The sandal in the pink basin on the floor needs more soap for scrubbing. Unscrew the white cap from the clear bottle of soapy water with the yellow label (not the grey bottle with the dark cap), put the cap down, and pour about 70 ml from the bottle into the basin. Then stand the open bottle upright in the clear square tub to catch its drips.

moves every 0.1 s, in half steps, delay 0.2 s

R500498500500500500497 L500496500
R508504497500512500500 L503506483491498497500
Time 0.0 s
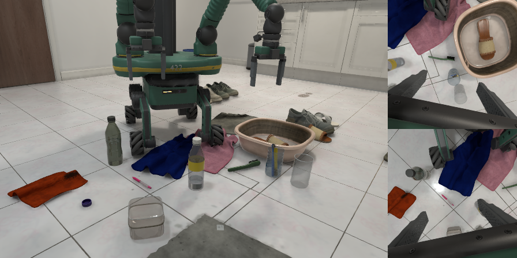C522 R456549500500600500596500529110e427437558 L575557520500600500596500529110e540446575

R518512491500528500494 L510522457475496490500
R530520483500546500500 L519538430459494484500
R539528479500560500495 L526548409448494479500
R544532476499566498500 L530552399441492476500
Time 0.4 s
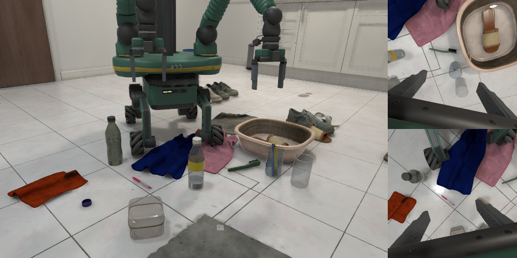C522 R460552498500600500599500510101e429439554 L577562511506599484595499532110e540447575

R544532476497568499495 L530550396437492474500
R545530478497570499500 L527548399437494474500
R547532476500570500494 L517550402436496475500
R547532476500568500500 L484552422442508481500
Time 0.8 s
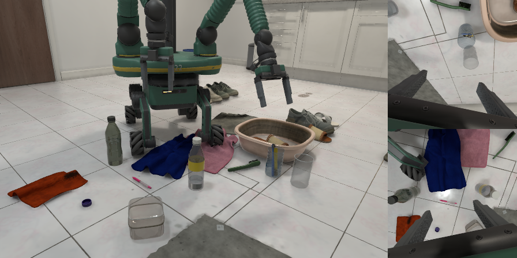C522 R469559493500600500592500461091e436444546 L583574489523581446593498537110e550455569

R544532476499568498495 L442554452453522487500
R544530476497570499500 L406552481468534495500
R544532476497570499495 L388548501480540499500
R545532478499568498500 L382546513487544499500
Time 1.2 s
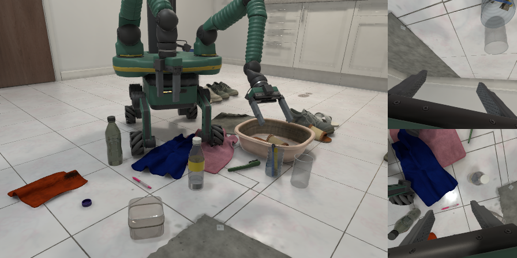C522 R479567487499600500561501421080e446451539 L573586478520557420597500525110e565475563

R545532478499568498495 L381546519490544499500
R544532476499568498500 L382546520491544501500
R544532476497570499496 L382546520492544503500
R546532475497570499500 L382548520493546500500
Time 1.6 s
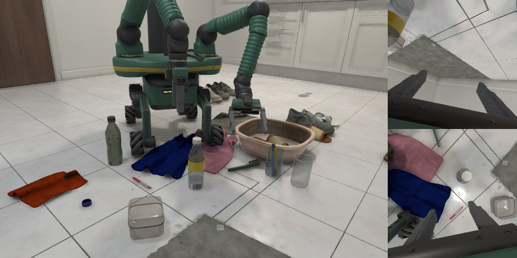C522 R489575482499600501514501401070e456460535 L549596482495551414600501494110e569488560

R547532476499568498496 L383552519493546500500
R544534476499568498500 L393560513492550503500
R544534476499568498500 L405574505492554503500
R537528480499558498500 L430574498494548502500
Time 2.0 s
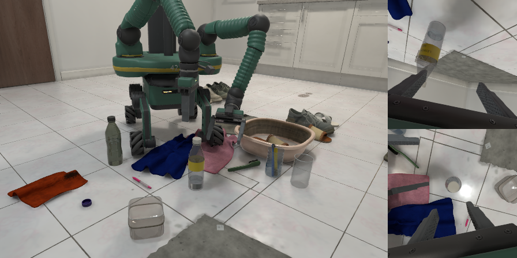C522 R498582477500600501464500407062e465471533 L525608485465546418592501461110e569503556

R526520485499542498500 L456558495497536502500
R516510492497524499500 L481532496498520501500
R506502498498510501497 L494512499
R500496500500502500497 L500500500500502500500
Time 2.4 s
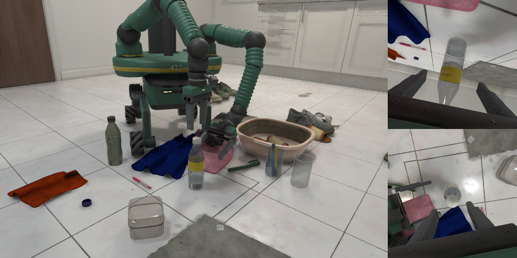C522 R505588473500600500436500424062e471479532 L514621485444542429578500438110e565517553

hold
hold
hold
hold
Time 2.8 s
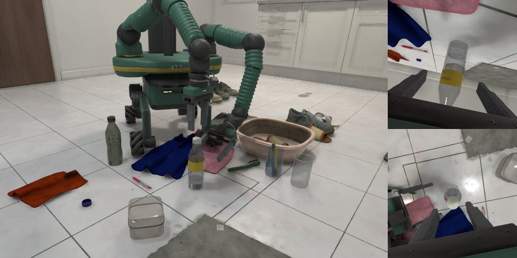C522 R505587473500600500435500424059e471479531 L514622485443542430578500437110e565518552

L500496500
R498496501 L500494500
R498494501
L500494500
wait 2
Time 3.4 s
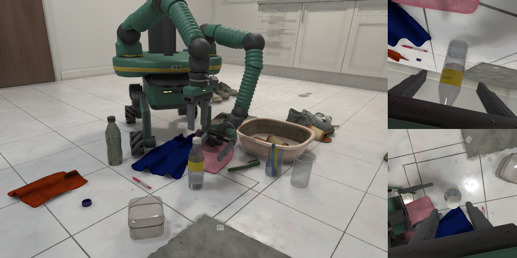C522 R505587473500600500435500424059e471479532 L514621485443542430578500437110e565517552

R498498501 L498498497499500498495
R500508500 L488500486
R499520498500500500496 L478502474500500500496
R499532498 L468506462
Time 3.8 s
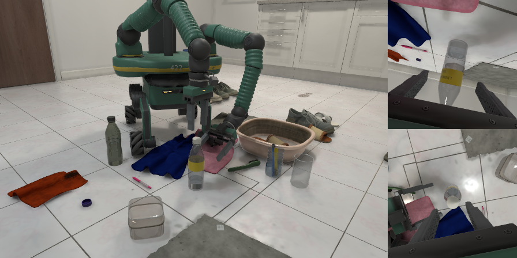C522 R505588473500600500435500424059e471480531 L513621483443542429578500437105e565518552

R499538498499500498497 L463508450500500500496
R499542498 L460508447
R499538498 L460508450499498498496
R500530500 L469506460
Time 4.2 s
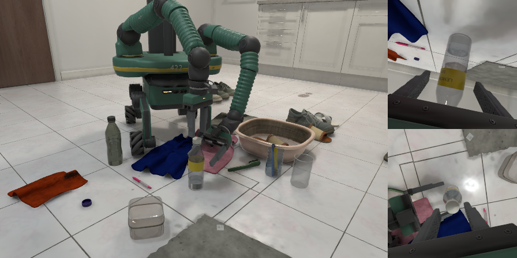C522 R505596473500600500435500424052e472485530 L505623474443542430578500437097e558522548

R498518501 L479502475500500500496
R500508500 L491498487500500500500
L498498497499500498496
hold
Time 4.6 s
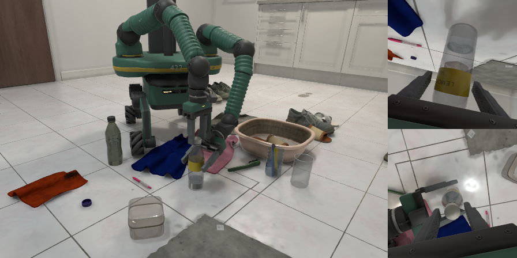C522 R505601473500600500435500424052e472488529 L501625467443542429578500437089e553525545

R498496501 L498496501500500500496
hold
L500496500500500500496
hold
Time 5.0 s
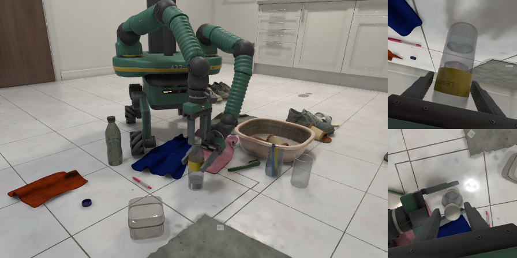C522 R505601473500600500435500424052e472488529 L500625467443542429578500437081e553525545

L501498502500500500496
hold
L500498500500500500496
hold
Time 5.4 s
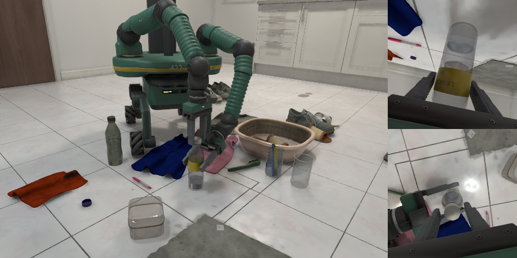C522 R505601473500600500435500424052e472488529 L501625468443542429578500437073e553525545

L498496501500500500496
hold
L500496500499500498496
hold
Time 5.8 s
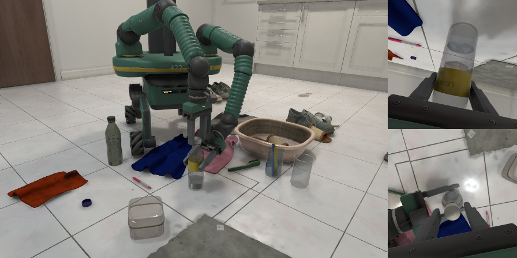C522 R505601473500600500435500424052e472488529 L500625468443542429578500437065e553525545

L500498500500500500496
hold
L500498500500500500496
hold
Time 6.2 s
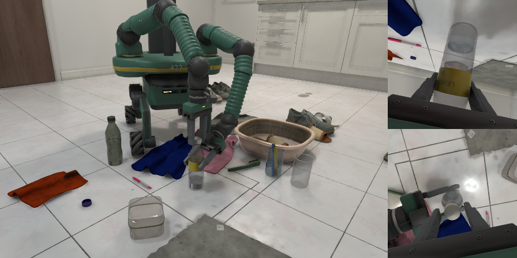C522 R505601473500600500435500424052e472488529 L501625467443542429578500437059e553525545

L498498501500500500496
L498498501500500500505
hold
R500498500499500498488
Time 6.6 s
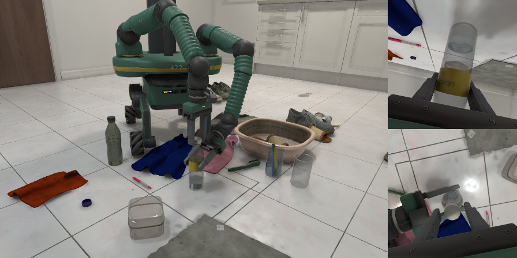C522 R505601473500600500435500424052e472488529 L501625467443542429578500437057e553525545

L500498500500500500505
R502496499500500500460
R502496499500500500460
hold
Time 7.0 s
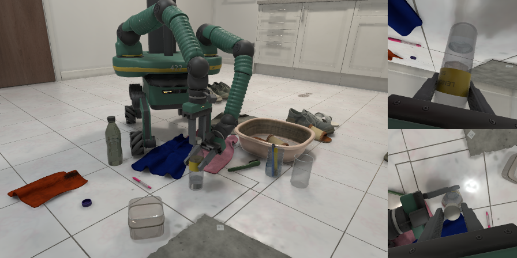C522 R505601473500600500435500424032e472488529 L501625467443542429578500437056e553525545

hold
R500496500500498500500e494502494
R500496500500480500500
R500496500500456500500
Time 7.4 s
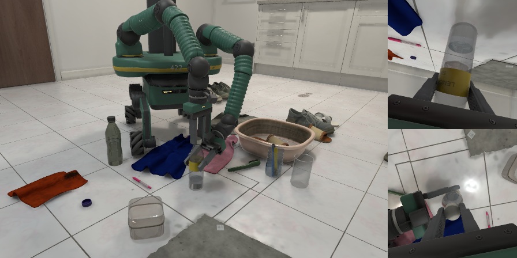C522 R505601473500600500435500424031e472488528 L501625467443542429578500437056e553525545

R500496500500422500500
R500496500500396500500
R498496501500386500500
R498496501500386500500
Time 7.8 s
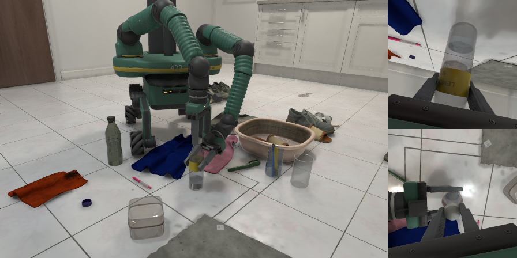C522 R505601473500600500480500402031e469488526 L501625467443541429578500438056e553525545

R500496500500388500500 L498498501501500497500
R500496500500388500500
R500496500500386500500
R500496500500386500500
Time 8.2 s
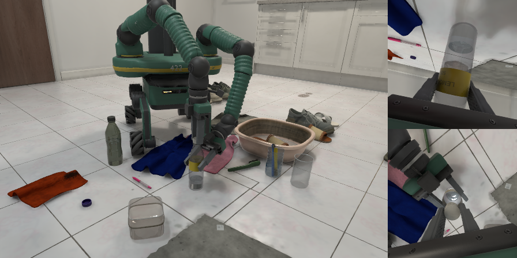C522 R505601473500600500560500420031e465488523 L501625467443542429578500438056e553525545

R500496500500386500500
R500496500499388498500e475506480
R500496500499388498500
R500496500500386500500
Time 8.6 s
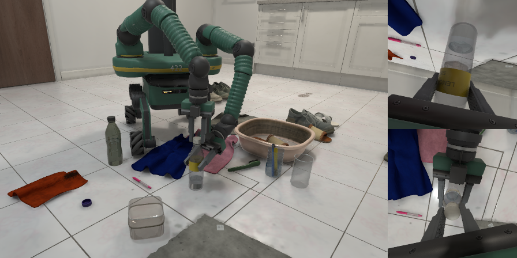C522 R505601473500600500600500491031e460488520 L501625467443542429578500438056e553525545

R500496500500386500500
R500496500500388500500
R500496500500388500500
R500496500500386500500
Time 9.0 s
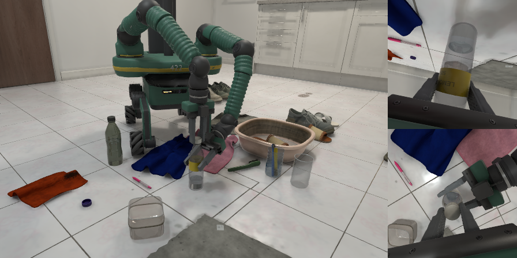C522 R505601473500600501573500568031e456490517 L501625467443542429578500438056e553525545

R500496500500386500500
R500496500500388500500
R500496500500388500500e477516487
R500496500499386498500
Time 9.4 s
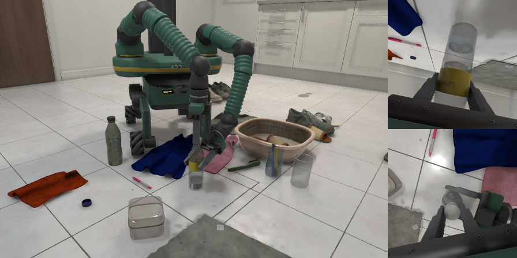C522 R505601473499600500499500600031e453492515 L501625467443542429578500438056e553525545

R500496500500386500500
R500496500500386500500
R500496500500388500500
R500496500500388500500
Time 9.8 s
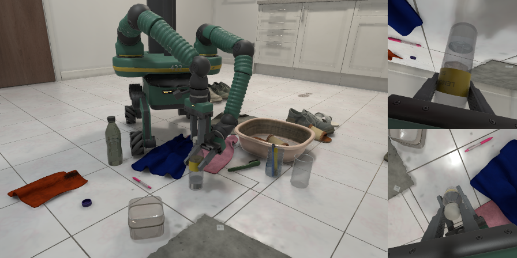C522 R505601473499600500425499566031e449495512 L501625467443542429578500438056e553525545

R500496500499386498500
R500496500501390497500
R500496500500408500500
R500496500500432500500
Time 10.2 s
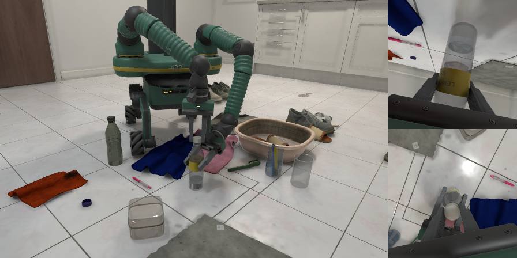C522 R505600473500600500401500489031e446496511 L500625467443542429578500437056e553525545

R500490500499462498500
R500486500499486498500
hold
hold
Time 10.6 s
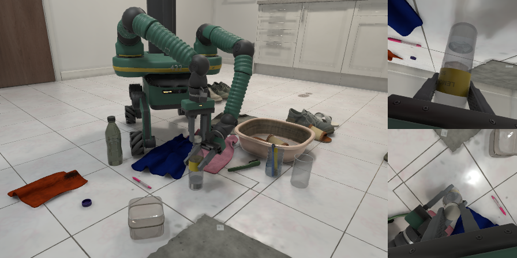C522 R505599473500600499410500457031e445496510 L500625468443542429578500437056e553525545

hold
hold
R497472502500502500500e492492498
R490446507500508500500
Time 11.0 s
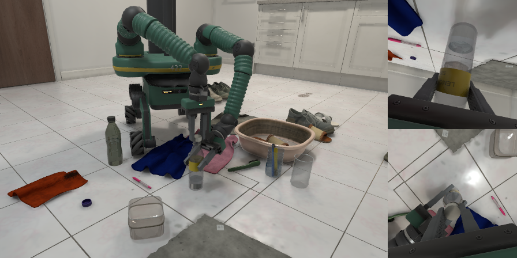C522 R505599473500600499409500457031e445496510 L500625468443542429578500437056e553525545

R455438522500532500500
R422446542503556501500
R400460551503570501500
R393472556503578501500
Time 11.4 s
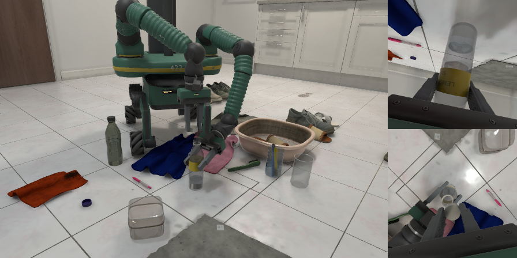C522 R496588477501600499402500478032e435483512 L500625468443542429578500437056e553525545

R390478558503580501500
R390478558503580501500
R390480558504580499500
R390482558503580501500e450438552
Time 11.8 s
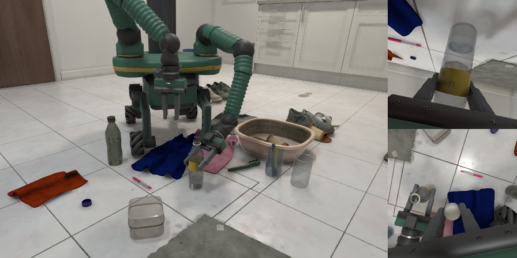C522 R474583489501600499406501535033e422464521 L500625467443542429578500437056e553525545

R390486558503580501500e458444556
R389490556503580501500
R391492557503580501500
R391492557503580501500
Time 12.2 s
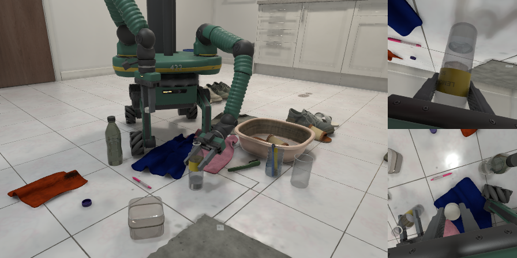C522 R451580501501600499441501581031e413451534 L500625467443542429578500437056e553525545

R391490557501578502500
R396490554501574502500
R422492542501556502500
R450496526501536502500
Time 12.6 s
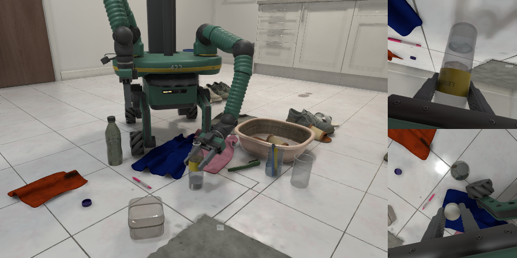C522 R428579513501600499495501600031e409442547 L500625467443542429578500437056e553525545

R477496513500518500500
hold
R500498500
hold
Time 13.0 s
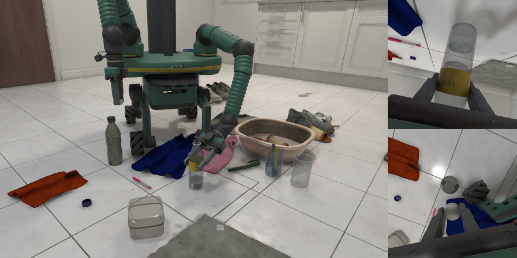C522 R422579517501600499512500599031e408441551 L500625467443542429578500438056e553525545

R497500499
R485510503
R471524503
R461540502
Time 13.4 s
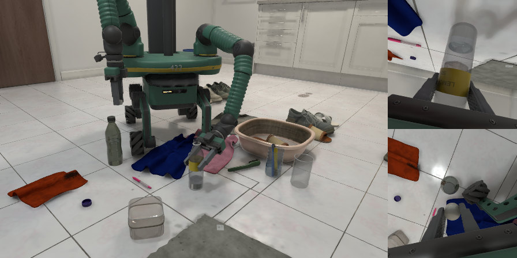C522 R420580517501600500512500599031e407441550 L500625467443542429578500438056e553525545

R456550502
R467544505
R485532503499500503500
R496520501
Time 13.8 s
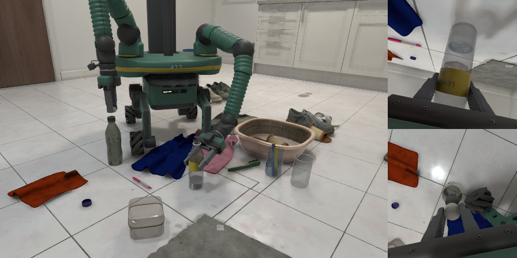C522 R413590518501600500512500599031e404447541 L500625468443542429578500437056e553525545

R499512498
R500506500
R500504500
hold
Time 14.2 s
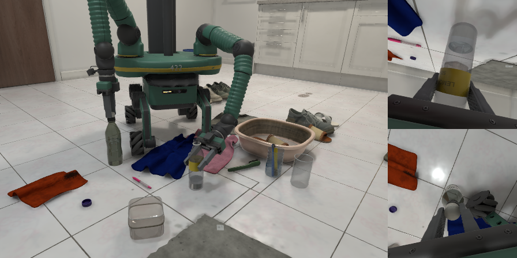C522 R412594518500600500512500599031e406450537 L500625468444542429578500437056e553525545

hold
R501500502499500498524
R501496502499500498526 L500494500
R502468499499502498500 L504476502
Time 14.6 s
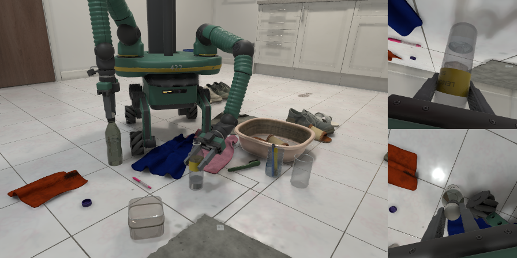C522 R412594518500600500512500599037e406450537 L500625468443542429578500437056e553525545

R505432497499502498509 L509448506
R521408488500504500500 L515408512
R542398477502508499500 L522382519499500498500
R567404463502514499500 L530372528498498497500e534380530
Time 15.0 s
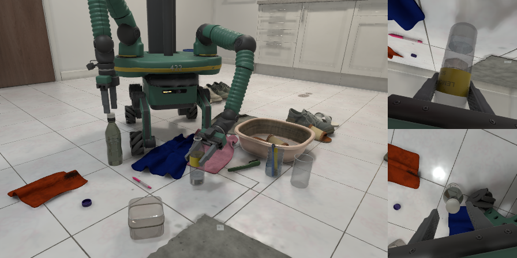C522 R414582517501600499513501599060e403443549 L502615469444543429578499438056e556514546

R585416454502518499500 L541380537499496496500
R594424450502518499500 L563414556500494493500
R591430452500518500500 L584448574500492488500
R573444462500514500500 L598476584497490485500
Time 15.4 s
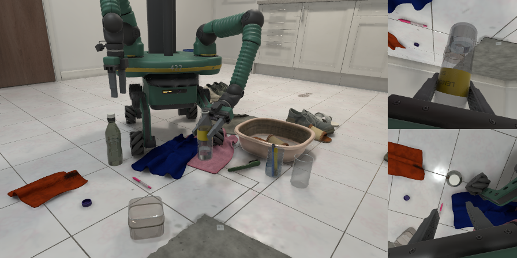C522 R432562506500600500526500596060e411438557 L514591480450546427581495441056e563489554

R549462473501510497500 L600490587499490484500
R524480486 L603496588499488484500
L604498589499488484500
L604500589498488482500
